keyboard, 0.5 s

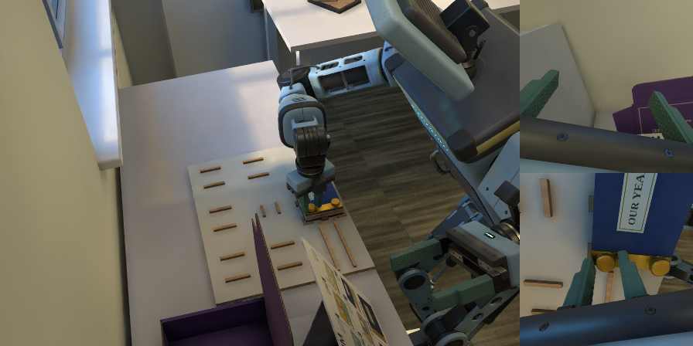R 52 1016 1008, 0 100 1, 85 0 53, 29. L 161 608 458, -95 8 -30, -24 44 87, 110. Base. Camera 1855, -5 66 75, 100 8 0

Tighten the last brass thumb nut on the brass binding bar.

R> d1 q55
